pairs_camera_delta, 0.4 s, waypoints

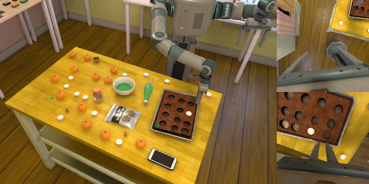R 371 51 1370, -2 71 70, 20 -69 70, 25. L 698 -301 1386, -2 71 71, -100 -6 4, 128. Base. Camera 1075, 2 -71 -71

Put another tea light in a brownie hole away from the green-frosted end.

R: position x=+105 y=-65 z=+92 rotation rx=+0.3 ry=+0.1 rz=-0.1 | L: position x=+0 y=+0 z=+0 | base forward=+0 left=+0 turn_left=+0.0
